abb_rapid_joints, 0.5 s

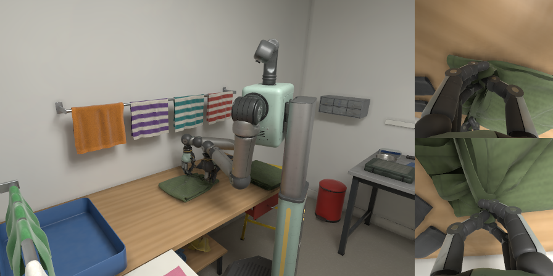R joints 24 -5 -17 73 5 -99 -49, 576 -106 824, -3 -4 -100, 47 88 -5, 0, tips 0 2 140, 23 -1 143, 0 16 150, -23 -4 142. L joints 2 -7 -39 97 12 -99 -64, 396 -63 824, -1 -12 -99, 4 99 -12, 0, tips 0 3 141, 23 0 142, 0 -14 147, -23 -6 144. Torso joints 835. Base. Camera -259 1199 1550, 45 -84 -30, -88 -47 1
T_ROB_R: MoveAbsJ [23.6,-4.7,-17.1,73.1,5.1,-99.3,-49.3], vmax, fine, tool0;
T_ROB_R: g_MoveTo 0.0;
T_ROB_R: Set_thumb [0.0,1.6,140.1];
T_ROB_R: Set_index [23.0,-0.7,143.0];
T_ROB_R: Set_middle [0.0,16.5,149.6];
T_ROB_R: Set_ring [-23.0,-4.0,141.6];
T_ROB_L: MoveAbsJ [2.4,-6.6,-39.2,96.8,11.6,-98.8,-64.2], vmax, fine, tool0;
T_ROB_L: g_MoveTo 0.0;
T_ROB_L: Set_thumb [0.0,2.6,140.7];
T_ROB_L: Set_index [23.0,0.1,142.1];
T_ROB_L: Set_middle [0.0,-14.0,146.8];
T_ROB_L: Set_ring [-23.0,-6.4,144.3];
Set_torso [834.8];
Set_base [0.0,0.0,0.0];

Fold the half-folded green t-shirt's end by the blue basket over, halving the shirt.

T_ROB_R: MoveAbsJ [22.7,-3.8,-16.3,74.6,4.6,-99.7,-49.8], vmax, fine, tool0;
T_ROB_R: g_MoveTo 12.1;
T_ROB_R: Set_thumb [0.0,-21.6,145.5];
T_ROB_R: Set_index [23.0,14.2,147.2];
T_ROB_R: Set_middle [0.0,12.2,145.1];
T_ROB_R: Set_ring [-23.0,14.6,147.4];
T_ROB_L: MoveAbsJ [2.8,-6.9,-40.3,96.2,11.8,-98.7,-63.2], vmax, fine, tool0;
T_ROB_L: g_MoveTo 22.5;
T_ROB_L: Set_thumb [0.0,26.1,145.5];
T_ROB_L: Set_index [23.0,-17.3,146.6];
T_ROB_L: Set_middle [0.0,-17.4,146.7];
T_ROB_L: Set_ring [-23.0,-17.2,146.8];
Set_base [0.0,-0.1,0.0];
